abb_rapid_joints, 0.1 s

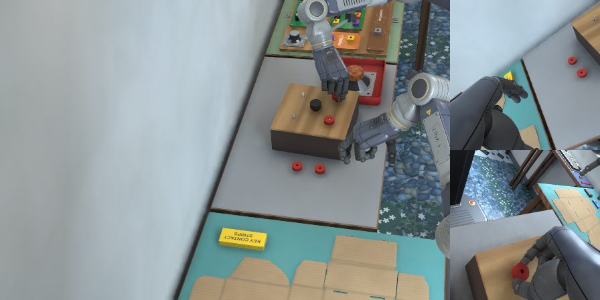R joints 37 84 -85 66 119 -92 -91, 491 -153 104, 0 0 -100, -52 86 0, 11, tips 15 28 124, 15 64 125, 7 45 63, -10 43 56, -22 42 51. L joints 58 82 -67 130 63 -99 62, 401 184 191, 0 0 -100, -100 0 0, 84, tips 15 3 125, 24 -96 125, 7 -96 125, -10 -40 66, -21 -39 59. Torso joints 516. Base. Camera 424 1342 1288, 19 -71 -67, -98 -17 -10
T_ROB_R: MoveAbsJ [37.0,83.6,-85.5,66.2,119.3,-92.4,-90.9], vmax, fine, tool0;
T_ROB_R: g_MoveTo 11.4;
T_ROB_R: Set_thumb [14.8,28.3,124.0];
T_ROB_R: Set_index [15.2,64.1,125.3];
T_ROB_R: Set_middle [6.7,45.2,62.8];
T_ROB_R: Set_ring [-10.4,43.3,55.5];
T_ROB_R: Set_little [-22.1,42.1,50.7];
T_ROB_L: MoveAbsJ [57.8,81.5,-66.7,130.4,63.4,-98.6,62.5], vmax, fine, tool0;
T_ROB_L: g_MoveTo 83.6;
T_ROB_L: Set_thumb [15.0,2.6,124.6];
T_ROB_L: Set_index [23.9,-95.8,125.5];
T_ROB_L: Set_middle [6.9,-96.2,124.9];
T_ROB_L: Set_ring [-10.2,-39.8,66.4];
T_ROB_L: Set_little [-21.3,-39.4,59.5];
Set_torso [516.1];
Set_base [0.0,0.0,0.0];

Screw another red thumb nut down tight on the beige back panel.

T_ROB_R: MoveAbsJ [37.0,83.2,-85.5,65.9,119.1,-92.1,-91.2], vmax, fine, tool0;
T_ROB_R: g_MoveTo 0.0;
T_ROB_R: Set_thumb [15.8,41.3,121.0];
T_ROB_R: Set_index [17.2,50.6,121.3];
T_ROB_R: Set_middle [6.7,45.3,62.8];
T_ROB_R: Set_ring [-10.6,43.6,55.3];
T_ROB_R: Set_little [-21.7,42.1,50.7];
T_ROB_L: g_MoveTo 83.9;
T_ROB_L: Set_thumb [15.1,2.9,124.4];
T_ROB_L: Set_index [23.9,-95.7,125.4];
T_ROB_L: Set_middle [6.9,-96.4,124.9];
T_ROB_L: Set_ring [-10.3,-39.8,66.5];
T_ROB_L: Set_little [-21.0,-39.4,59.5];
Set_base [-0.1,0.0,0.0];
